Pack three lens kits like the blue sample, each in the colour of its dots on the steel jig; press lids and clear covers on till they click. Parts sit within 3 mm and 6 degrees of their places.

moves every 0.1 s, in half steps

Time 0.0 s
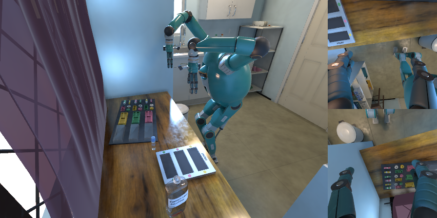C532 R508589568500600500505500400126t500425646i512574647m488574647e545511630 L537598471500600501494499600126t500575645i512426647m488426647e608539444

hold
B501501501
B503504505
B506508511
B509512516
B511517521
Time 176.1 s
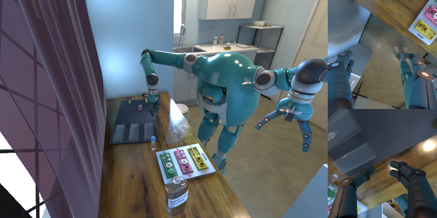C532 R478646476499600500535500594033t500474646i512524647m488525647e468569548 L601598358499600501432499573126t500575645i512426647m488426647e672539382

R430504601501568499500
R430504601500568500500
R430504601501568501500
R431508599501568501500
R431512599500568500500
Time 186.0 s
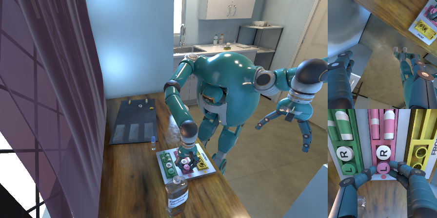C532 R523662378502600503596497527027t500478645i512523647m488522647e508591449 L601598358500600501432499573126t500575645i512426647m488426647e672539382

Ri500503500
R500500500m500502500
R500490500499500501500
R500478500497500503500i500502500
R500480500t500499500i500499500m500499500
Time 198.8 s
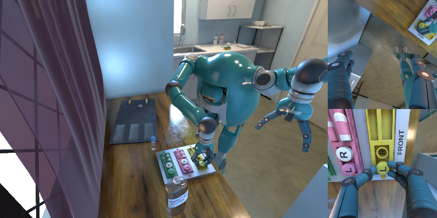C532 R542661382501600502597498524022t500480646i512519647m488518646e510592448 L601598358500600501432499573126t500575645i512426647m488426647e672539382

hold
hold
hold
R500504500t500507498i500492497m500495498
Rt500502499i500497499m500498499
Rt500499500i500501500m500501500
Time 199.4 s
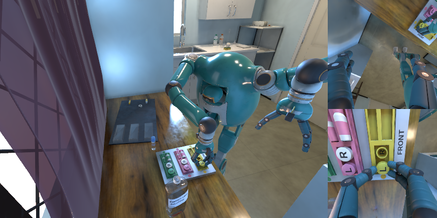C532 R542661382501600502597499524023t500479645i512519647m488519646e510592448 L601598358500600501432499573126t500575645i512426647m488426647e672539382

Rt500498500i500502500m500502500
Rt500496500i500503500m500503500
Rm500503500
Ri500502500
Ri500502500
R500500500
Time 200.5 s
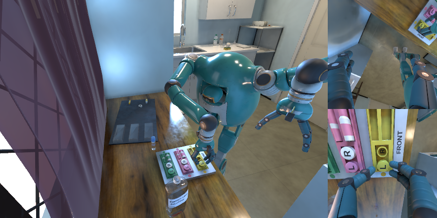C532 R542658383500600501597500524031t500475645i512523646m488523646e509590448 L601598358500600501432499573126t500575645i512426647m488426647e672539382

hold
hold
R481500494
R465500491
R473502492
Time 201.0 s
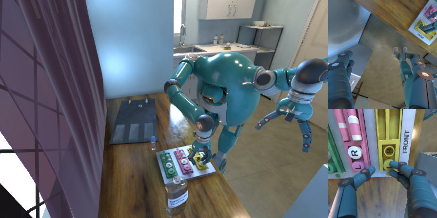C532 R538658381500600501597499524031t500475645i512523646m488523646e508590449 L601598358500600501432499573126t500575645i512426647m488426647e672539382

R490508496
R500516500
R501520501
R500522500
R499522501m500503501
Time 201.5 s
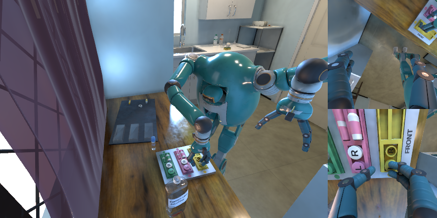C532 R538660381501600501597499524028t500475645i512521645m488520645e509591449 L601598358500600500432499573126t500575645i512426647m488426647e672539382

R497508500i500503502m500504502
R499492501i500504503m500505503
R516490506i500504503m500505503
R532494509
R526496507i500499500m500499500
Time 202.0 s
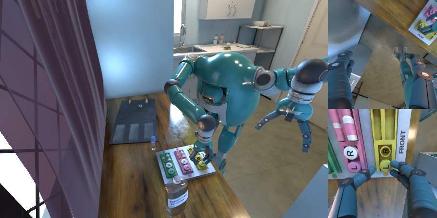C532 R542658382500600501597499524033t500475645i512525648m488525648e509590448 L601598358500600501432499573126t500575645i512426647m488426647e672539382

R513498503
R503500500i500498499m500498499
Ri500499499
hold
hold
R500510500
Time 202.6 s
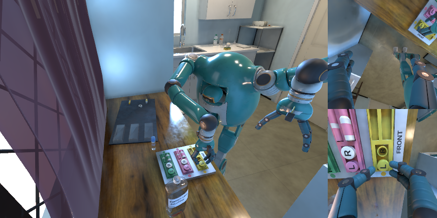C532 R542658382500600501597500524031t500475645i512523647m488523647e509590448 L601598358500600501432499573126t500575645i512426647m488426647e672539382

R500518500
R500518500
R500512500
R497506500
R493502499
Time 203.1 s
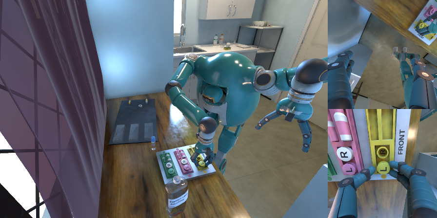C532 R542661382500600501597500524031t500475645i512523646m488523647e510591448 L601598358500600501432499573126t500575645i512426647m488426647e672539382

R497502500
R504500501
R509500502
R510500501m500501500
R503500500
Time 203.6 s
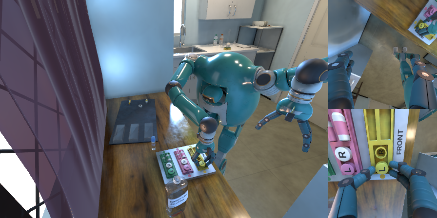C532 R543661382500600501597500524031t500475645i512523646m488523647e510591448 L601598358500600501432499573126t500575645i512426647m488426647e672539382

R496498499
R494490500
R497480500
R499482499
R499490499
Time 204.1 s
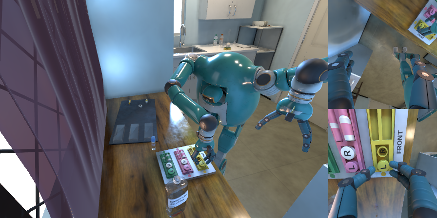C532 R542658382500600501597500524031t500475645i512523646m488524647e509590448 L601598358500600501432499573126t500575645i512426647m488426647e672539382

hold
hold
hold
R483500495
R467502492
R474504493
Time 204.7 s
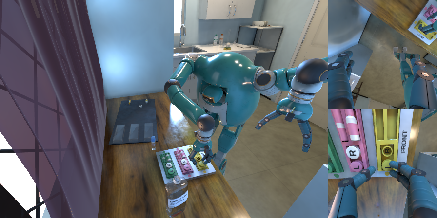C532 R539658381500600501597500524031t500475645i512523646m488524647e508589449 L601598358500600501432499573126t500575645i512426647m488426647e672539382

R490508496
R499514499
R501520501
R500524500
R500524500i500502501
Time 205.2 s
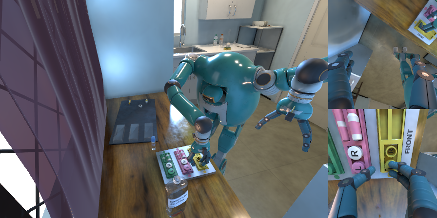C532 R538660381501600501597499524029t500475645i512521645m488522645e509591449 L601598358500600500432499573126t500575645i512426647m488426647e672539382

R497506500i500503502
R500490500i500504503m500503503
R514488505i500504502m500504502
R530490508i500502501m500502501
R526496507i500500499m500499500
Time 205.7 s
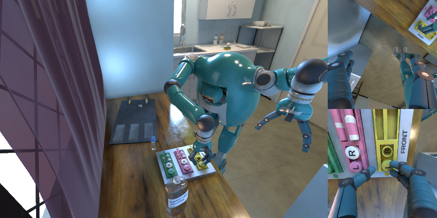C532 R541658382500600501597499524032t500475645i512524647m488525647e509590448 L601598358500600501432499573126t500575645i512426647m488426647e672539382

R513500503
hold
R500500500
hold
hold
R492484512
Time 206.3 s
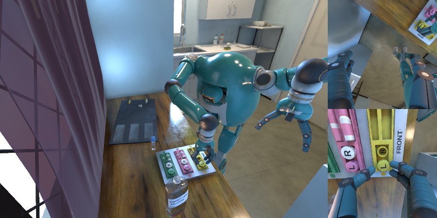C532 R542658382500600501597500524031t500475645i512524646m488523647e509590448 L601598358500600501432499573126t500575645i512426647m488426647e672539382

R481468531t500499500m500501499
R461466559500502500500
R444472587500504500500
R434478602500504500500m500501500
R431482608
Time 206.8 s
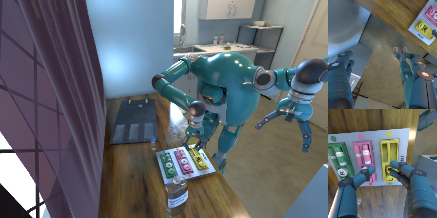C532 R531650400499600500598501522033t500474645i512524646m488524646e488585462 L601598358500600501432499573126t500575645i512426647m488426647e672539382

R432486610503504500500
R431490608
R431492608501504499500
R430492609501504499500
R430494609503504500500
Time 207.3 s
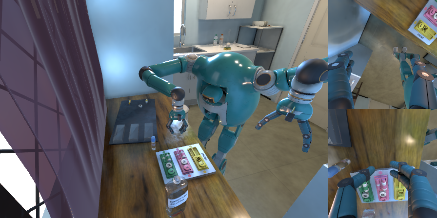C532 R512647430499600499598501519033t500474645i512524646m488524646e468582491 L601598358499600501432499573126t500575645i512426647m488426647e672539382

R430496609503504500500
R431498608
R431498608501504501500
R431498608501504501500e498462635
R433498609501504499500e514454632
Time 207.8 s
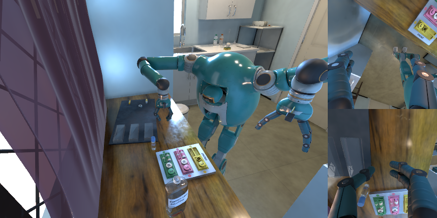C532 R494646457499600500599501516033t500474645i512524646m488524646e463576527 L601598358499600501432499573126t500575645i512426647m488426647e672539382

R433500609501504499500
R430500609
R431500608501504501500
R431502608
R431504608500504500500
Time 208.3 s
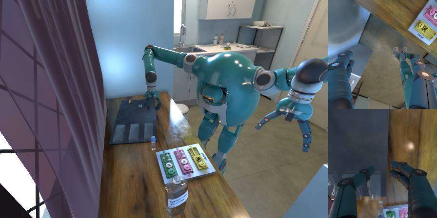C532 R473646490499600501599501512033t500474645i512524646m488524646e474562561 L601598358499600501432499573126t500575645i512426647m488426647e672539382

R431504608500504500500
R431506608500504500500
R431508608500504500500
R431512608501504501500
R434516605
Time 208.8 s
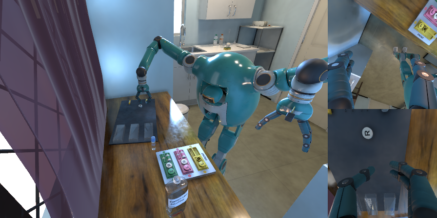C532 R455648520500600501600500508033t500474645i512524646m488524646e489551575 L601598358500600501432499573126t500575645i512426647m488426647e672539382

R440520591500502500500
R453524574500502500500
R473526543
R491524516
R499516501
